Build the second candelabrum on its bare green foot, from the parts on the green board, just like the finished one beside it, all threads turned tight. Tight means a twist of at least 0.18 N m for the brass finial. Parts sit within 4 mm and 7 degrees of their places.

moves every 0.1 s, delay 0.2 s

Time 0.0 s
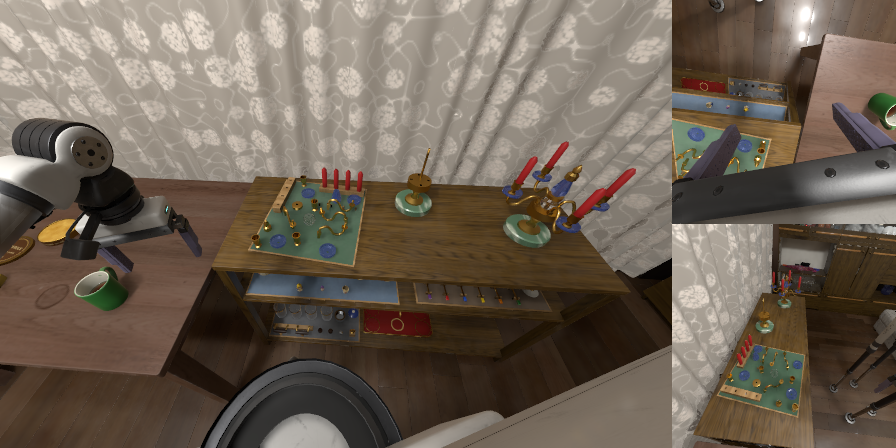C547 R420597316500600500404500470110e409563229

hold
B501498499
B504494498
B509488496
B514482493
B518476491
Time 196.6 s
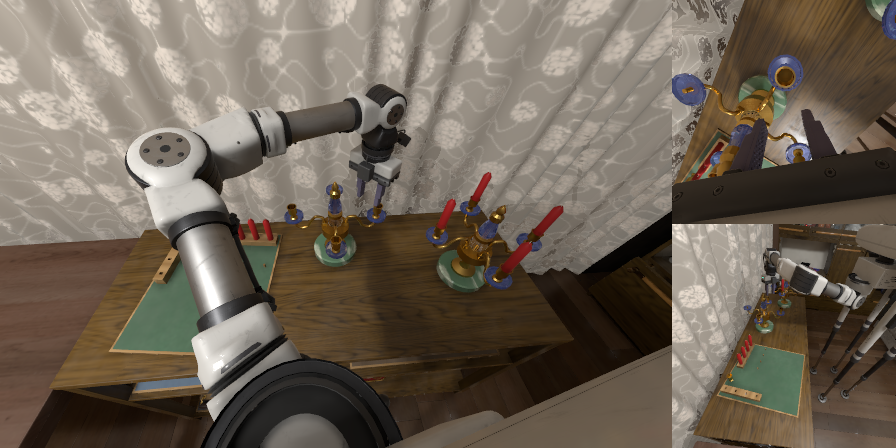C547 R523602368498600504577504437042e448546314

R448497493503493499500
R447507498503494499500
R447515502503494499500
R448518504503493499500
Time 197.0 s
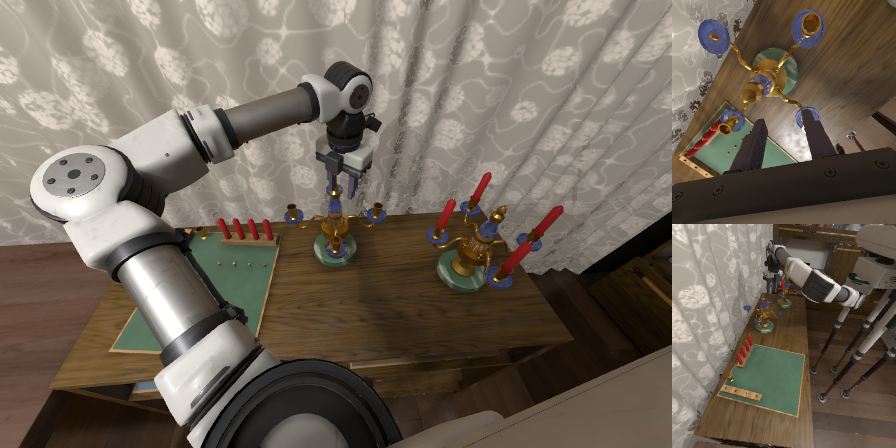C547 R503594362498600509584506446042e433547301

R448518505503493499500
R448518506503494499500
R448518507503494499500
R449519509503493499500
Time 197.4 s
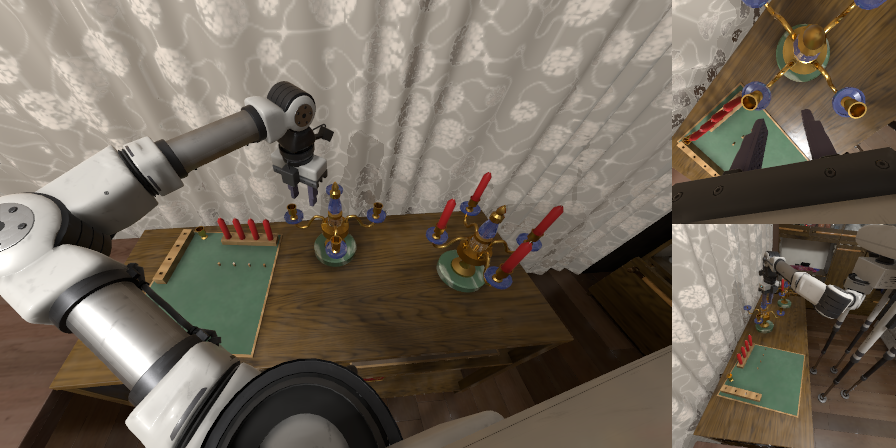C547 R480601364499599513589507454042e421553288

R449518511504493499500
R449518512504493499500
R449518512503493499500
R449518513503494498500
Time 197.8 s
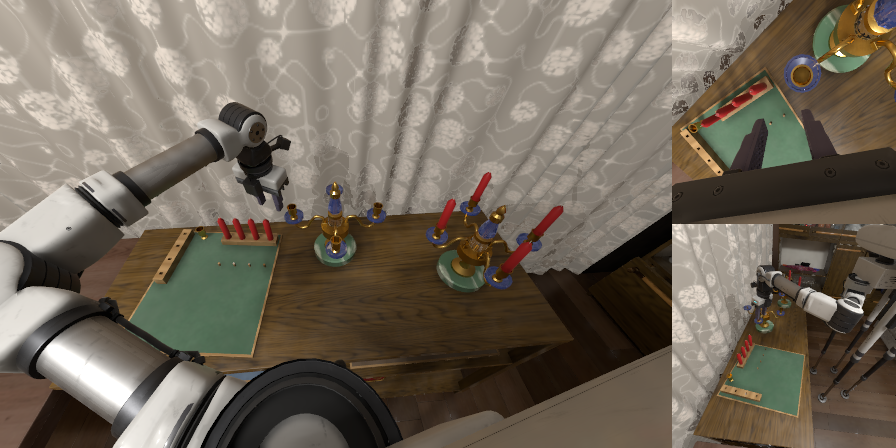C547 R458609368500598518593507464042e414560277

R449518514504494498500
R450518515504493499500
R450518515504493499500
R450518514504494498500
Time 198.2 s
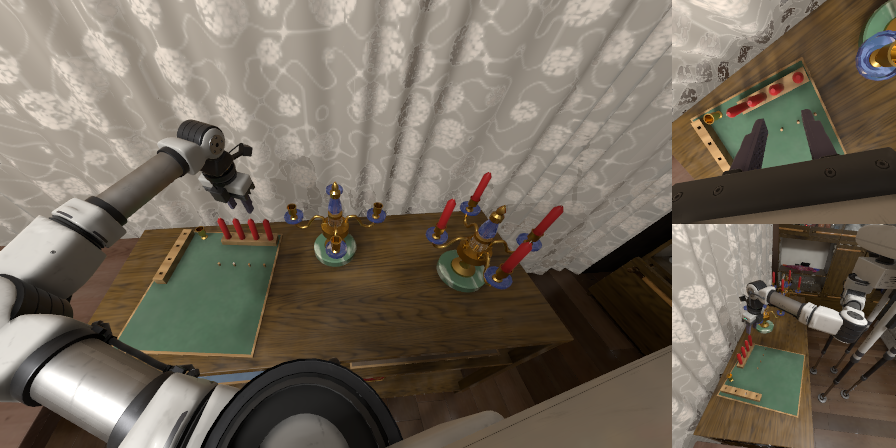C547 R435617373501597523596506473042e411567272

R449518514503494498500
R450519514503493498500
R453523514504493498500
R456528514504494498500
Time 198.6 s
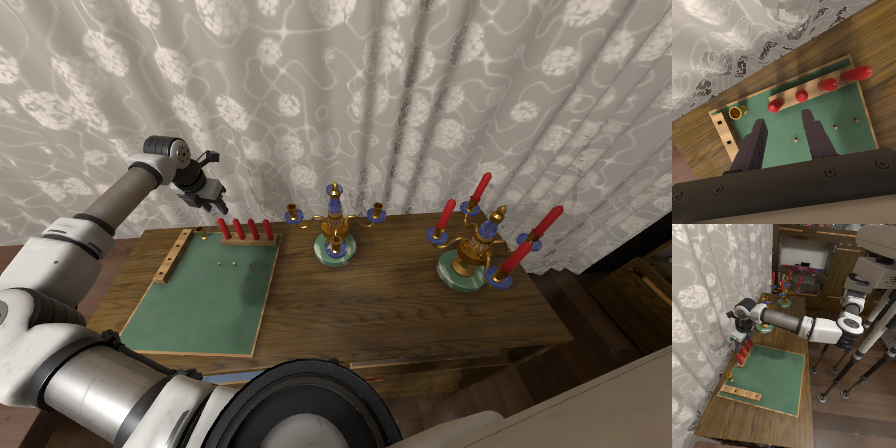C547 R416624379501596527598504482042e411574273

R460534513504494499500
R466538512503494499500
R479536508502496499500
R492529504
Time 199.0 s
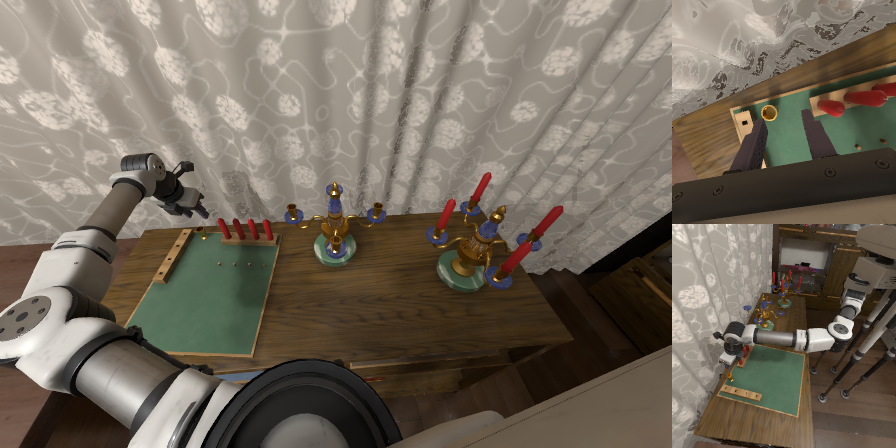C547 R393637386502595532600501493042e412582278

R498516501
hold
hold
hold
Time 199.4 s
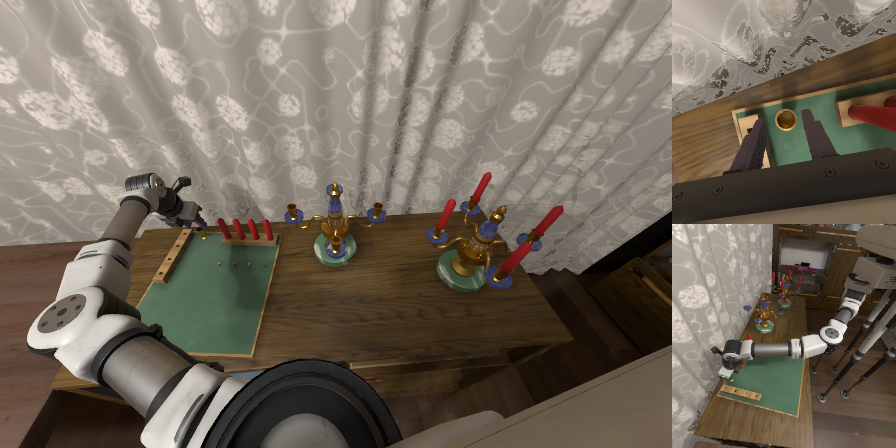C547 R387649388501594534600500496042e415589281

hold
hold
R501510501500500499500
R502520502
R502521502499500499500
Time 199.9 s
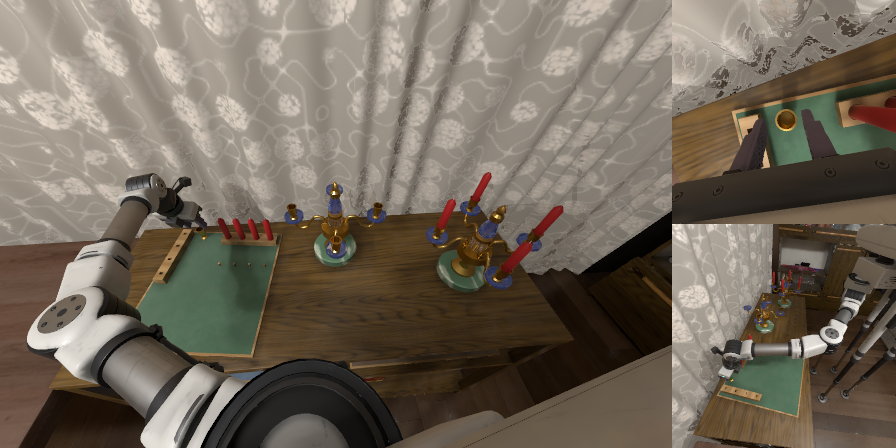C547 R387650388501594534600500496042e414588281

R500515501
R500508500
hold
R500501500
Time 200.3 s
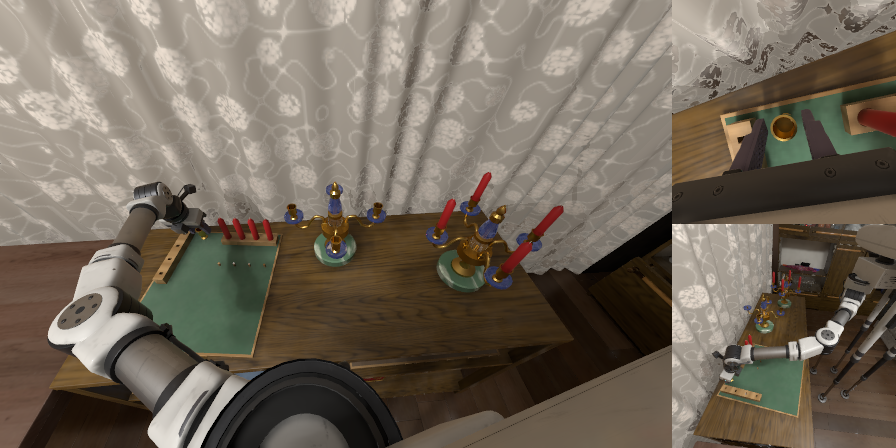C547 R388658388503594533600499496042e416592283

R500500500500500500460
R500500500500500500460
R500500500500500500460
hold
R500500500500500500464
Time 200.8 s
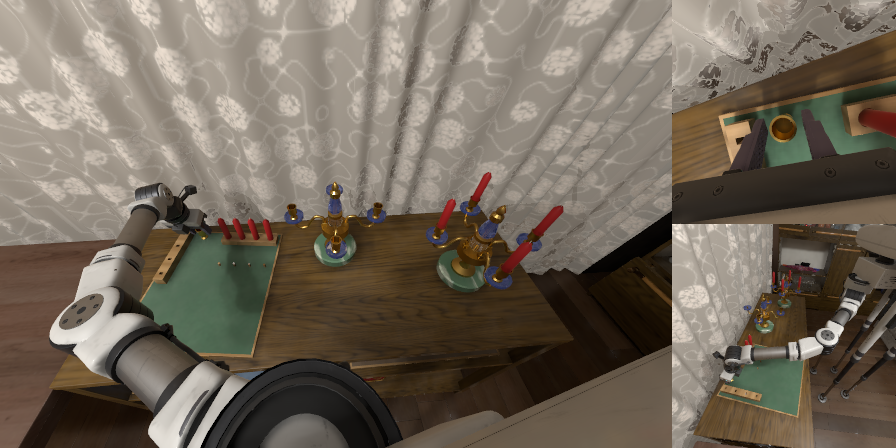C547 R388658388502594533600499496042e416593283

hold
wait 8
R500487500
R502472500
R508459501500501500500
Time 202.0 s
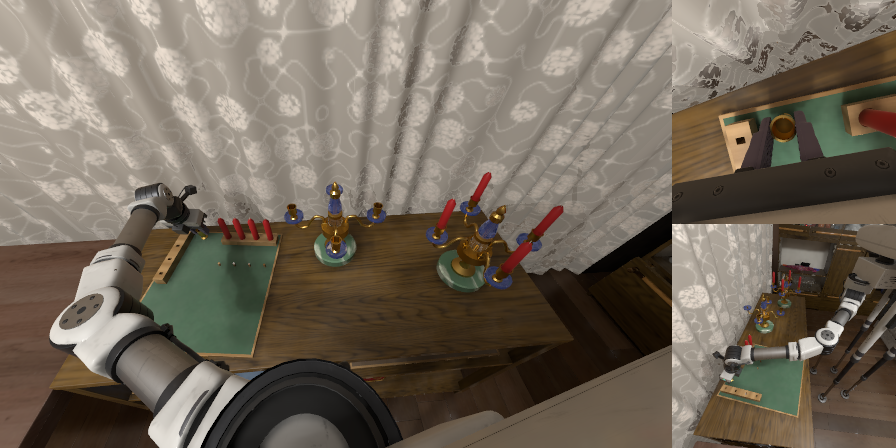C547 R388658388502594533600499496025e416593283

R514453502500503500500
R522453503499504500500e498481498
R530457504499505500500e499483499
R538465506499506500500e500482501
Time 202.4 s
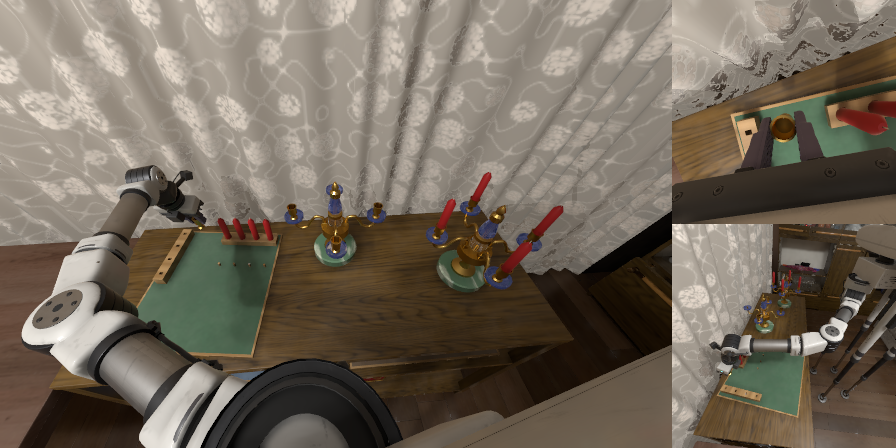C547 R391642389503594533600499494025e414585282

R543473507499506500500
R548481508499506500500
R550486508500506500500
R551490508500506499500
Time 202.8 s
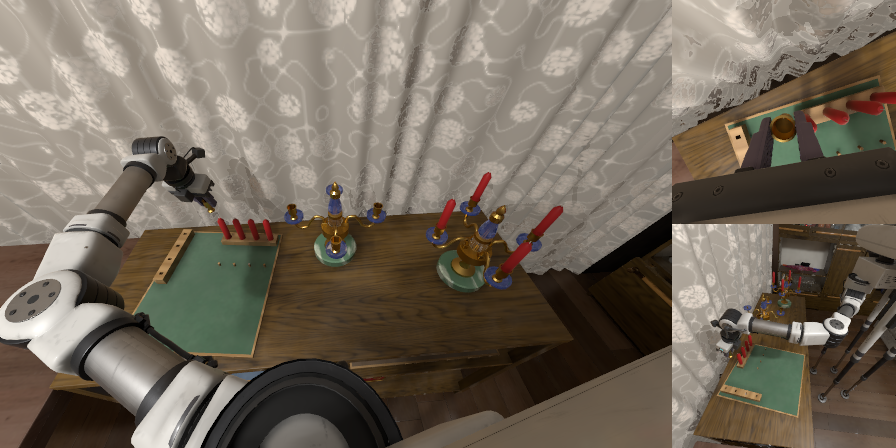C547 R407626391505595532599499486025e414577282

R552491508499506499500
R552491508499506500500
R552490508499506500500
R552490508500506499500
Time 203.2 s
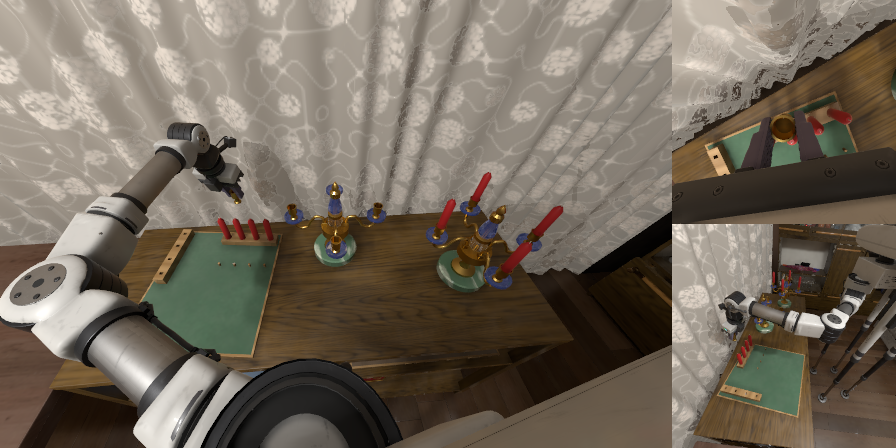C547 R429621394508595530597499478025e416574286

R552490508500506499500
R552491508500506500500
R552490508500506500500
R551490508500506500500
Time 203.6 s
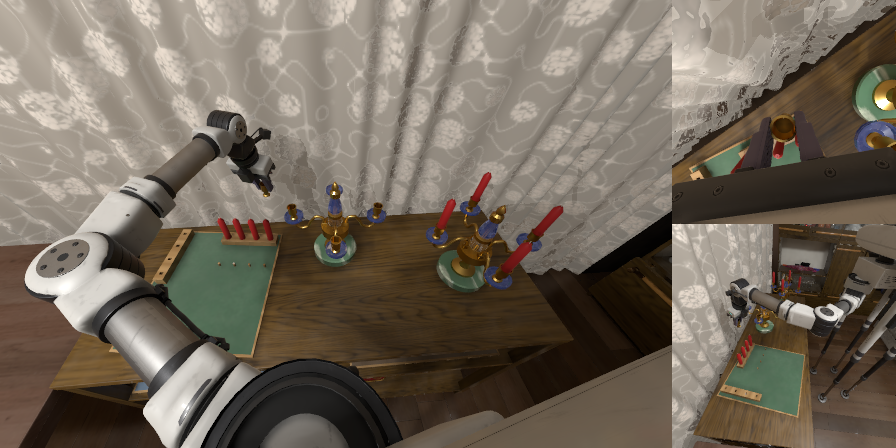C547 R452617398511595529595498469025e421571293

R551490508500506499500
R552490508500506499500
R552490508500506500500
R552492508500506500500
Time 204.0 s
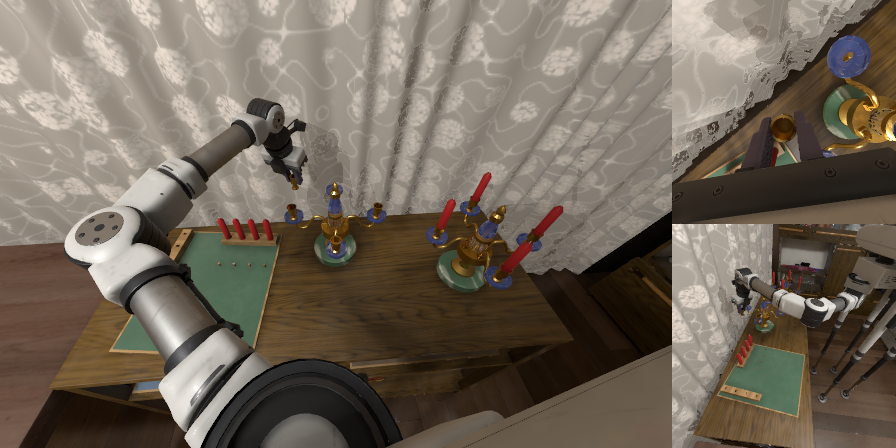C547 R475613401514595528592498460025e428568303

R548497507500505499500
R532509505500503499500
R514518502500502500500
R504514500
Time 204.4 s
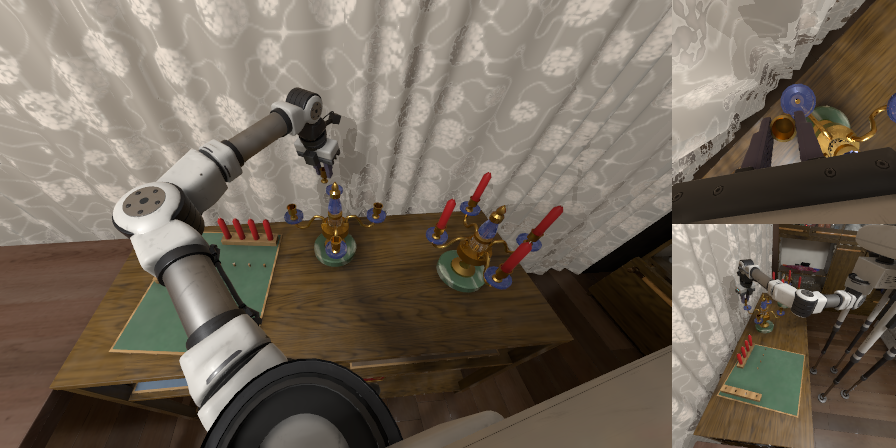C547 R497610404516595526588498453025e438566313

R501505500
hold
hold
R500500501501500499500
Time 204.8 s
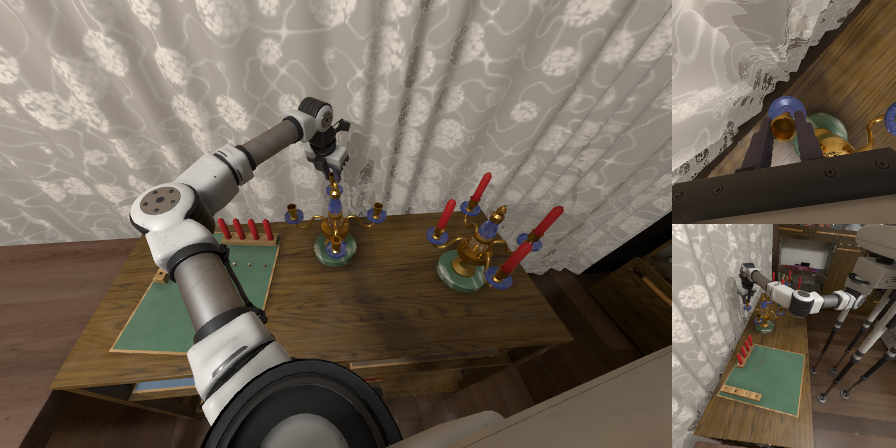C547 R501615404517595526587498451025e440568315

R501499501504500498500e494507496
R502499502506500497500
R502500502506500496500
R502500502505500497500
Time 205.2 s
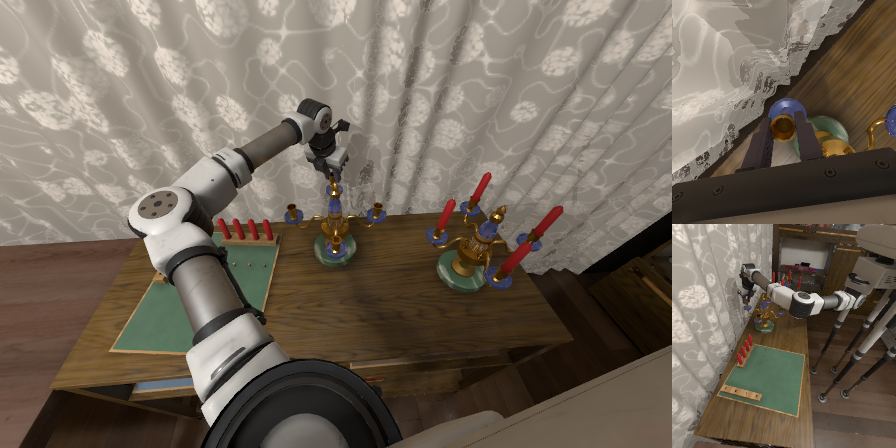C547 R502615405519594529587498451025e439569314

R503501502
R502503502
R501504501
R500504500
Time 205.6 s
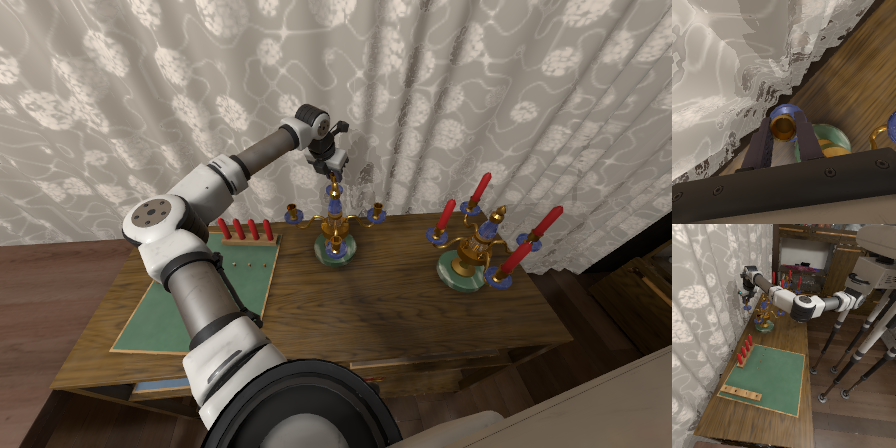C547 R502615406522591535587498451025e437572312

R500505500
R500505500
R500506499
R500500500
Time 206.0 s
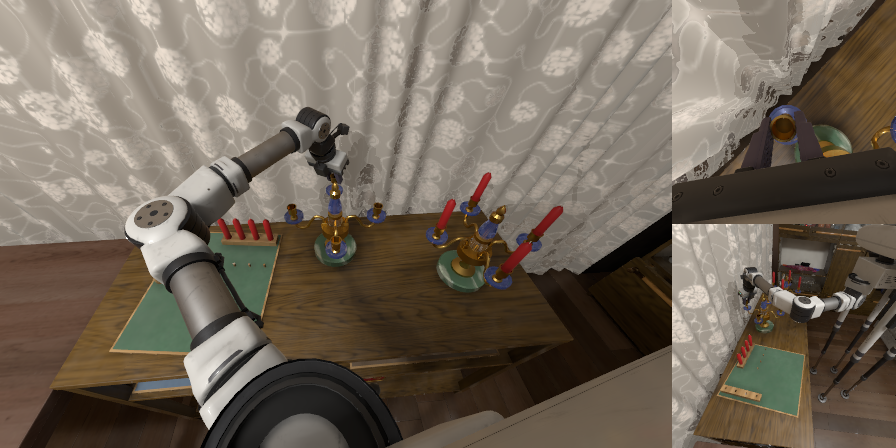C547 R503617406522591535587498451025e437573312

R500499500
hold
hold
hold
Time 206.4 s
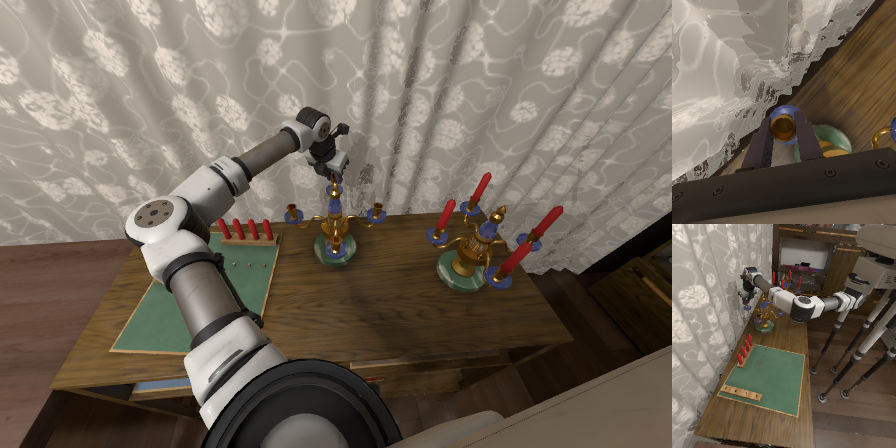C547 R503617406522591535587498451025e437572312

hold
R500499500
R499498500
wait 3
R500501500
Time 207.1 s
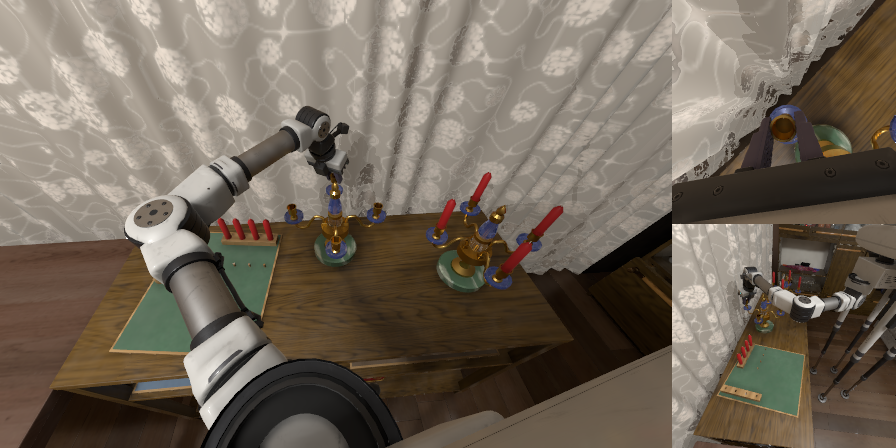C547 R503616406522591534587498451025e437572312

R500503499
R500505499
R500506500
R500500500500500500500
R500499500499500500500
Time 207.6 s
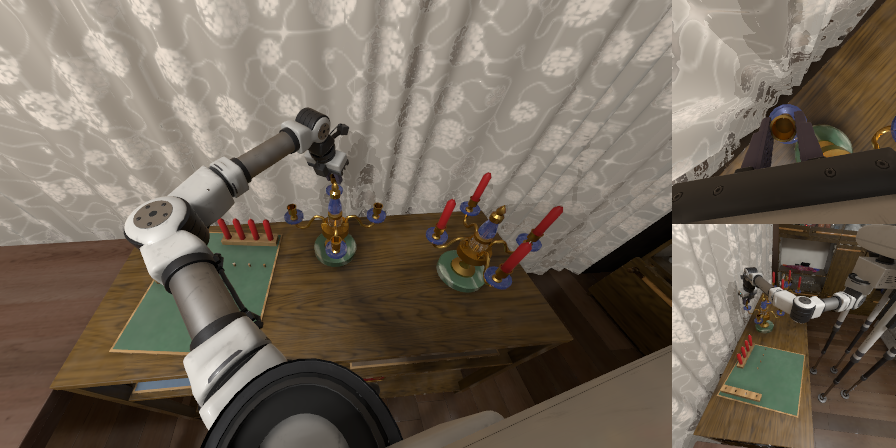C547 R503617406522591535587498451025e436573312

R500500500
hold
hold
hold
hold
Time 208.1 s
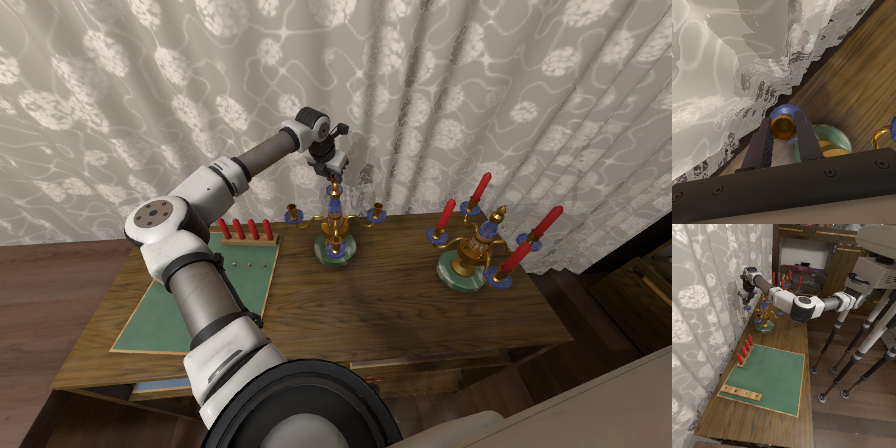C547 R503617406522591534587498451025e437572312

R500501500
R500502500
hold
R500503500
hold
hold
R500502499
R500503500
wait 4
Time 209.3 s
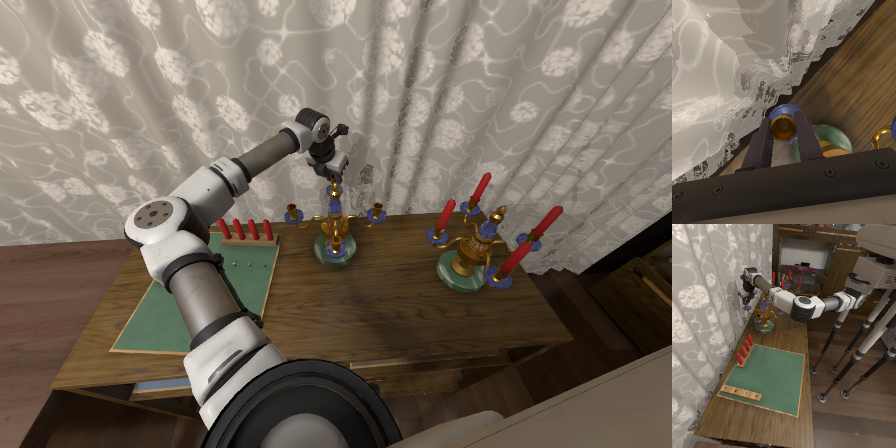C547 R502617406522591535587498451025e437573312

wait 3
R500503500
hold
R501503501
R502503500
R501503499
hold
R499503499
R499503499
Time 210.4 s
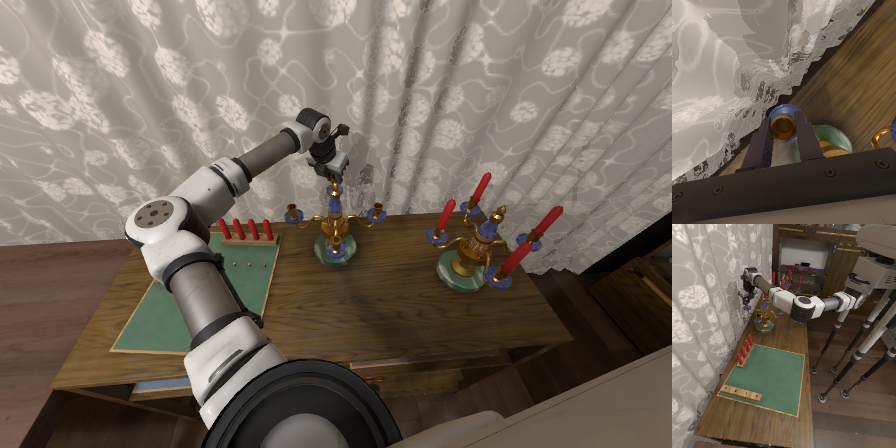C547 R503617406522591535587498451025e437573312

R498503499
R500501501
R501501502
R501501501
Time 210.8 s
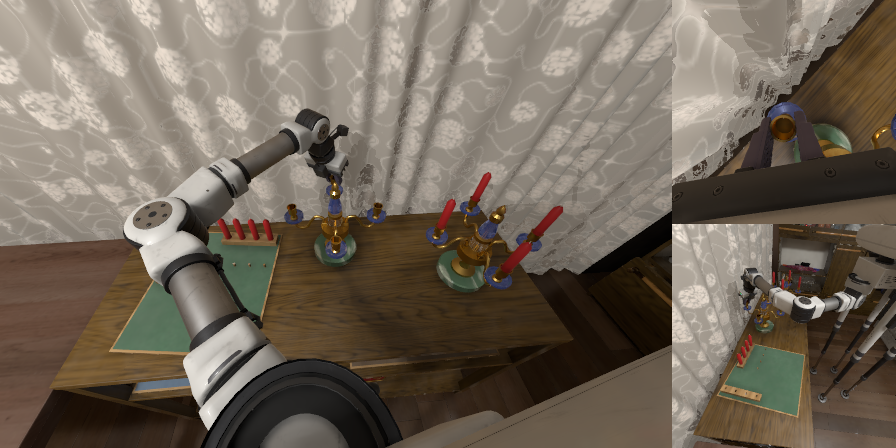C547 R502618406522591534587497451025e436573312

R500502500500500499500
R500503500
R500502500500500500500
R500502500
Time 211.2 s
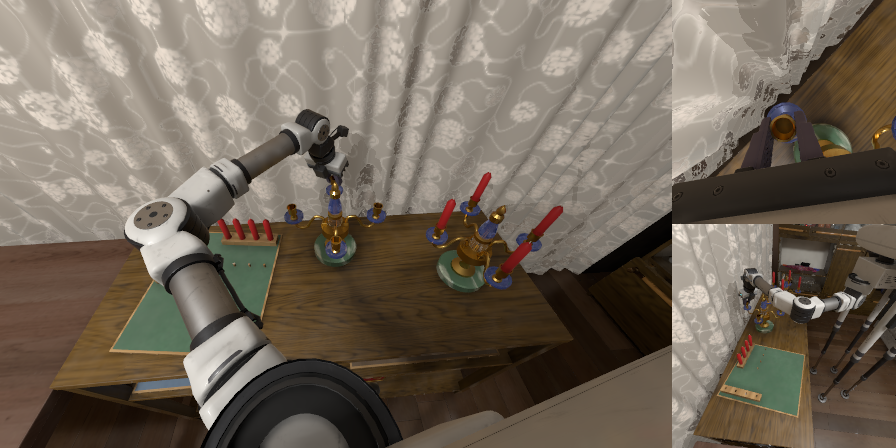C547 R502618405522591534587497451025e436573312

R501503500499500500500
R501503500
R500503500
R500503500
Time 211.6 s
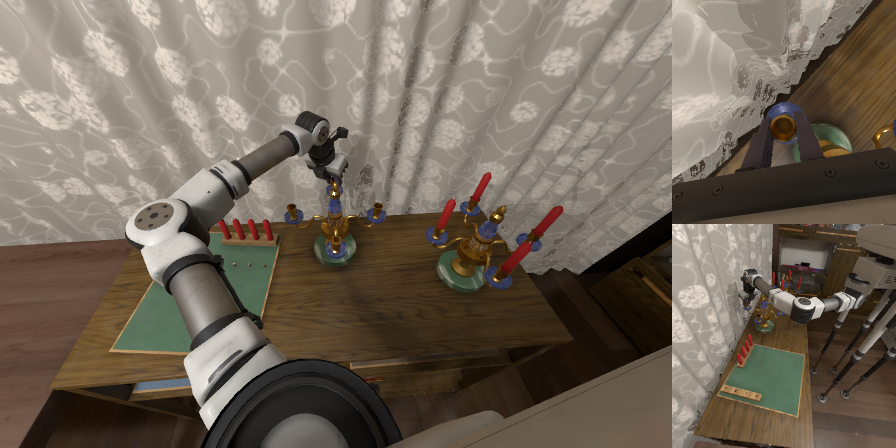C547 R502620405522592533587496451025e436574312

R500503500
R500503500
R500504499
hold
R500504499499500501500
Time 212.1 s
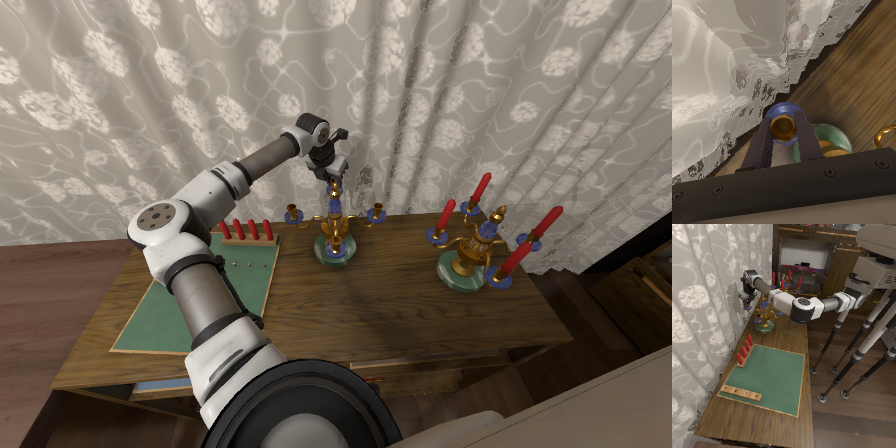C547 R503621406523592533587496451025e437574312

R500504500
R500503500499500500500
hold
hold
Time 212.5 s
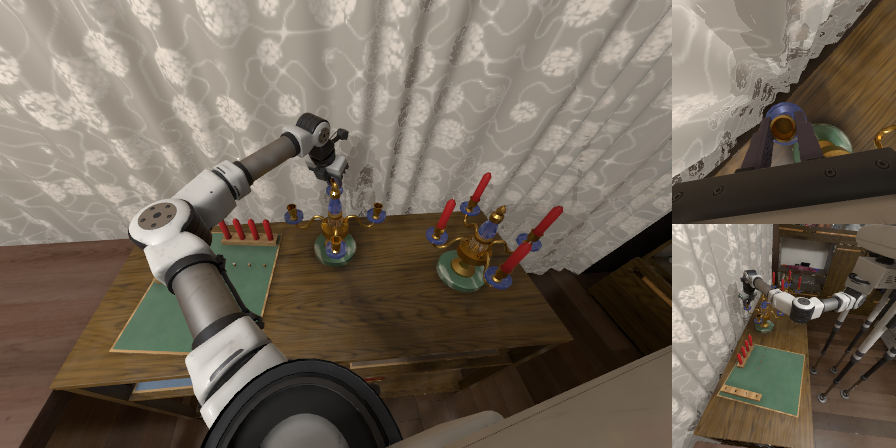C547 R503621406522592532587496451025e437574313

hold
R500503500
R500500500
hold
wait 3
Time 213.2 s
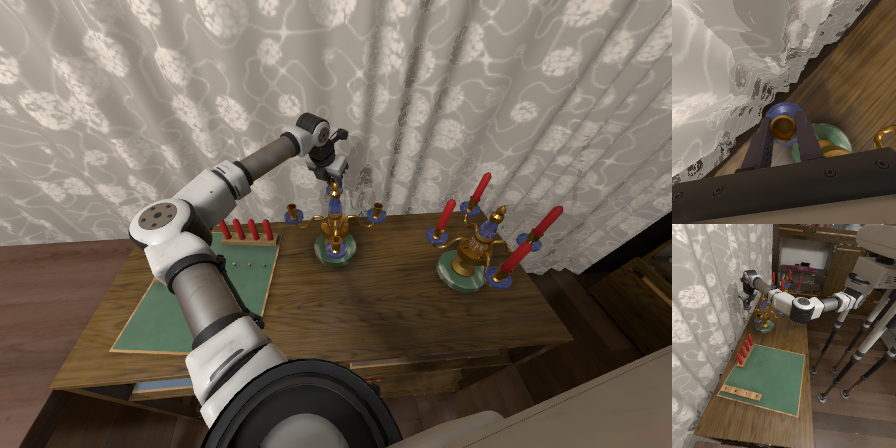C547 R503621405522592532587496451025e437574313

R500500500500500500516
hold
hold
hold
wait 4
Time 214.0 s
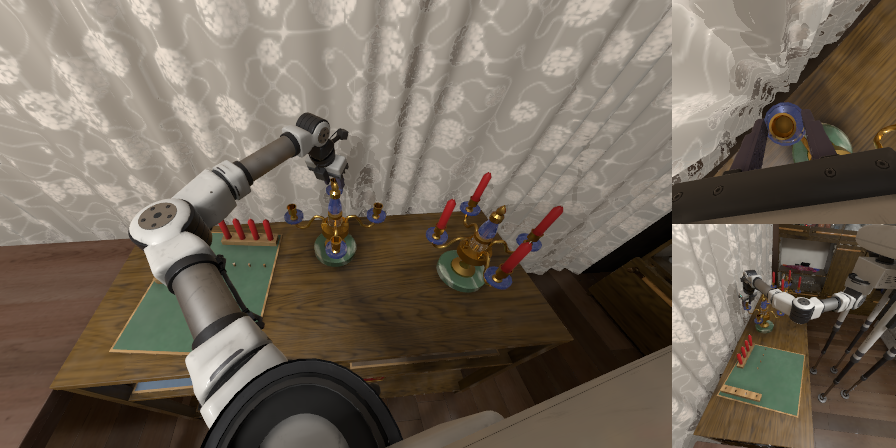C547 R503621405522592532587496451041e437574313

R500488500
R498474499
R489465495499503502500
R477464490498506504500
R465478485497508506500
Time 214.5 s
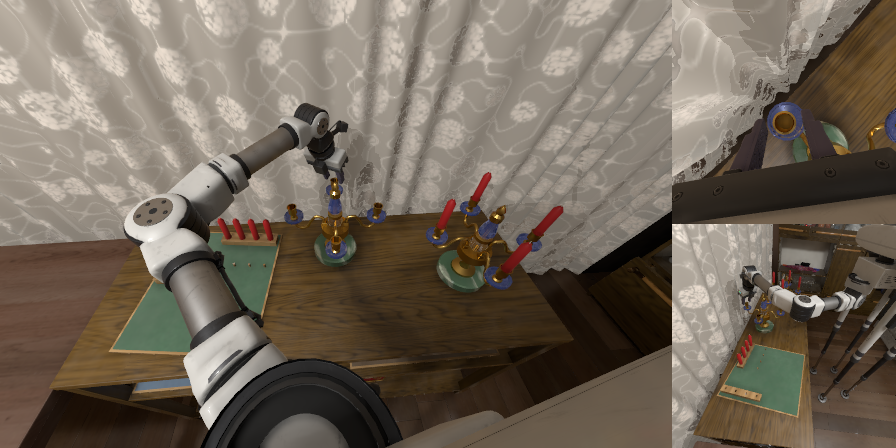C547 R502614405522592532587496451041e437572312

R456495481496510507500
R452507479495512508500
R452512479494512508493
R454517480494512508500
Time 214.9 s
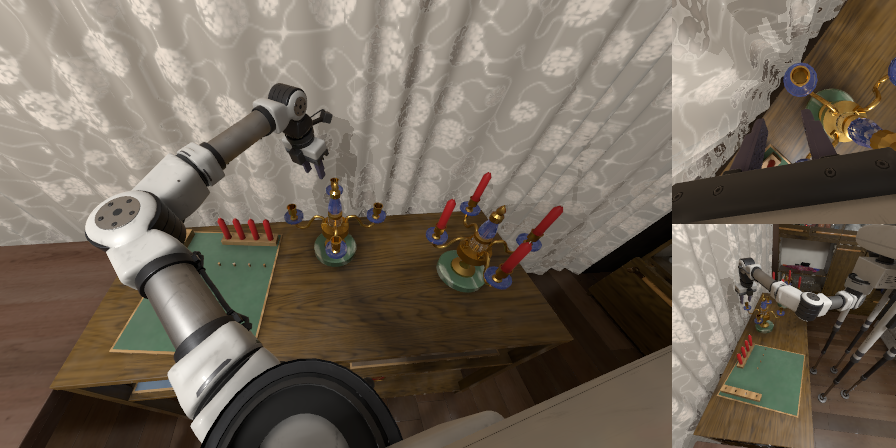C547 R485606398517595525580501440041e432565307

R455521480494513507500
R457526481493513507500
R460530482493513507500
R465535484494513506500
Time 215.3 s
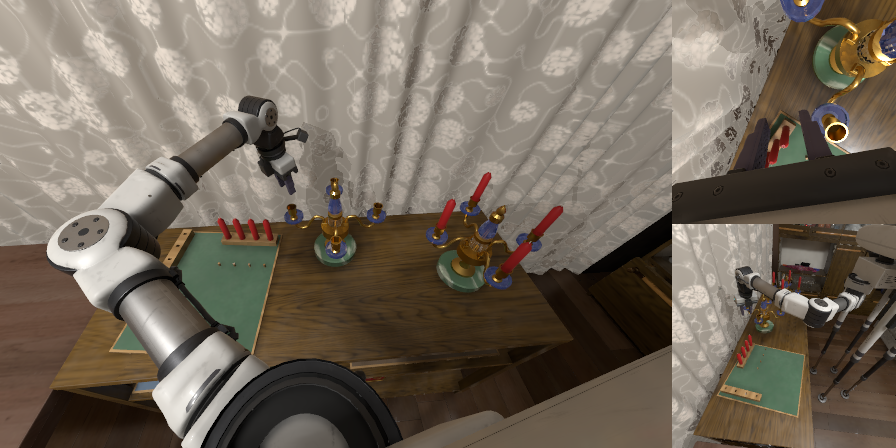C547 R468613390511598515568504427036e425567299

R469537486494512506500
R476532489494510505500
R484523493496507503500
R492513496498503501500
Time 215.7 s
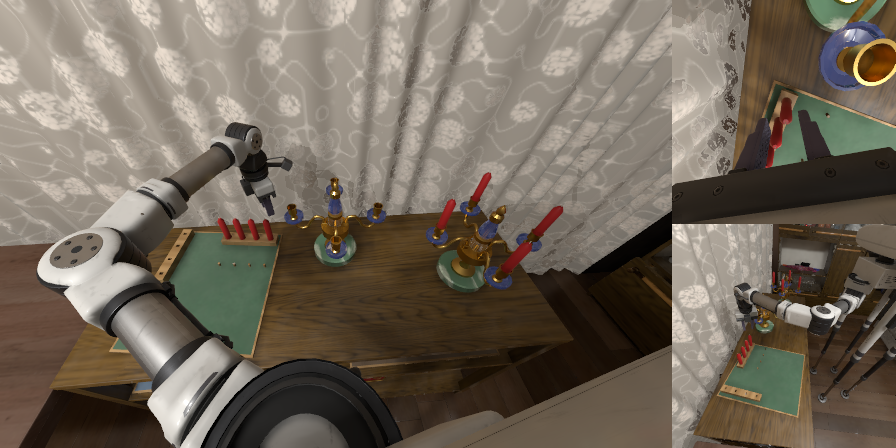C547 R450629383502600503551502414034e421572295

hold
hold
hold
hold
R501510501
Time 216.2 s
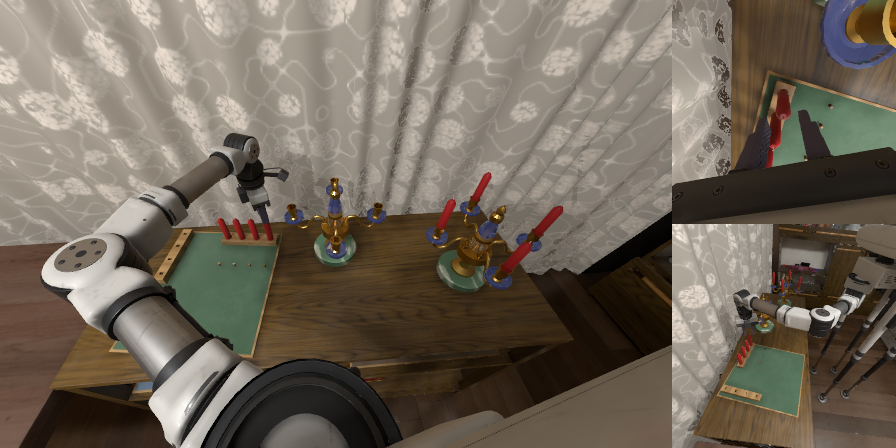C547 R447634381501600500547500412034e421574294

R500520501
R500525500
R500525500
R500521500
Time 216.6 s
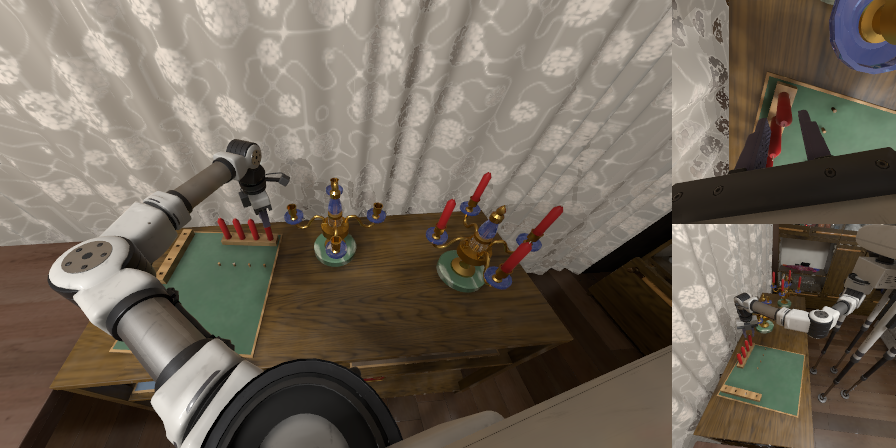C547 R447640382500600500547500412034e421576294

R500515500
R500508500
hold
hold
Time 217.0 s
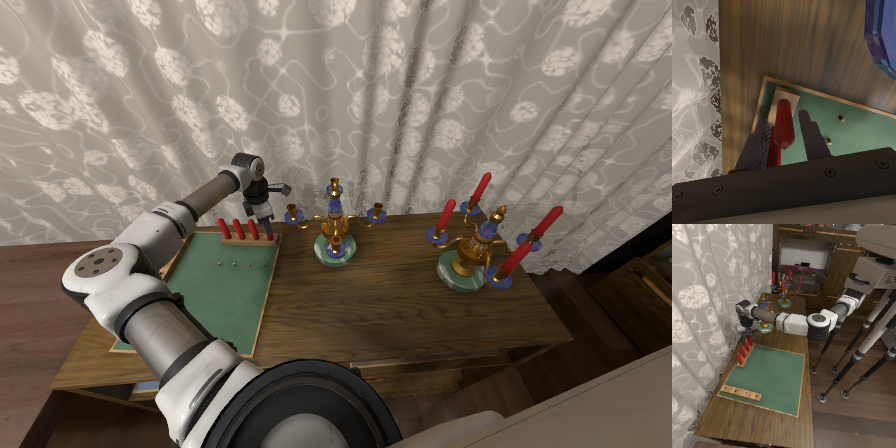C547 R447647382501600500547500412034e421580295

R500500500500500500495
hold
hold
hold
R500500500500500500495
